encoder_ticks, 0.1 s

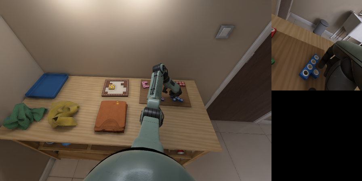R joints 9 45 58 -39 -105 91, 715 -228 58, 4 -2 -100, -33 -94 1, 35, tips 21 19 135, 21 93 137, 8 52 89, -13 48 79. Torso joints 587. Base. Camera 108 6 765, 66 5 -75, 8 -100 0
2149,2562,2713,1608,854,3087,35,21,19,135,21,93,137,8,52,89,-13,48,79,587,0,0,2048

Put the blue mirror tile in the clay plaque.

2174,2624,2583,1627,835,3113,35,21,19,135,21,94,137,8,52,89,-13,48,79,587,0,0,2048
